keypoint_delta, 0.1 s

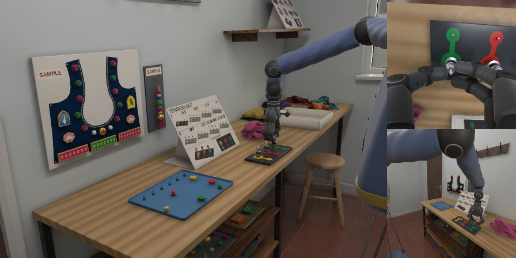R 384 528 1673, 0 100 0, -59 0 -81, 8, tips 0 -18 159, 15 15 161, -15 10 160. Camera 581, -1 26 96, 100 4 0

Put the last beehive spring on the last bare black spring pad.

R499501499495500494505500507t500502499i500495498m500500500
